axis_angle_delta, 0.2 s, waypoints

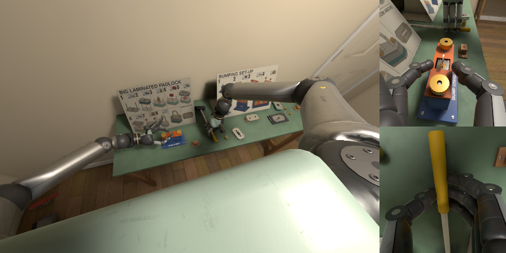R 464 -269 878, -8 16 -98, -4 99 17, 12, tips 0 -16 144, 23 13 145, 0 13 146, -23 13 146. L 482 8 957, 7 -95 -31, -100 -6 -4, 26, tips 0 23 145, 23 -101 131, 0 -21 147, -23 -103 129. Base. Head -16 58. Camera 121 -20 1600, 50 -15 -85, -28 -96 0

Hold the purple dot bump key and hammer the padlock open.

right position: -0.1 0.4 -0.2; rotation: -0.98 0.16 -0.07 7.6; gripper: 0.0; thumb: 0.0 2.0 -0.9; index: 0.0 -1.3 -0.5; middle: 0.0 -1.0 -0.3; ring: 0.0 -0.9 -0.3
left position: 0.0 0.0 0.0; rotation: -0.35 -0.19 -0.92 0.1; gripper: 2.6; thumb: 0.0 -0.1 0.0; index: 0.0 -0.2 -0.2; middle: 0.0 0.0 0.0; ring: 0.0 0.1 0.0
base: 0.0 0.0 0.0
head: 0.1 -0.1
